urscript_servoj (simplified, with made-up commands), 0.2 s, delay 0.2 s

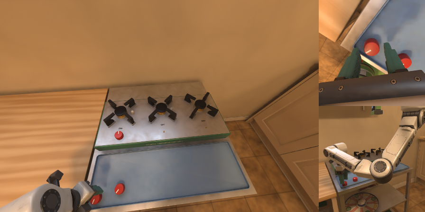R joints 48 -51 -102 98 -52 -104 -24, 428 437 826, 1 0 -100, 91 -41 1, 49. Torso joints 416. Base. Head 10 54. Camera 514 208 1328, 58 10 -81, 17 -98 0
servoj([0.8433, -0.8961, -1.7718, 1.7183, -0.9144, -1.8120, -0.4151])
rq_move(123)
set_torso([0.416])
set_base([0.000, 0.000, 0.0000])
set_head([0.1751, 0.9414])

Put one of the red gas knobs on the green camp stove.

servoj([0.8336, -0.8766, -1.7478, 1.6969, -0.8911, -1.7805, -0.3991])
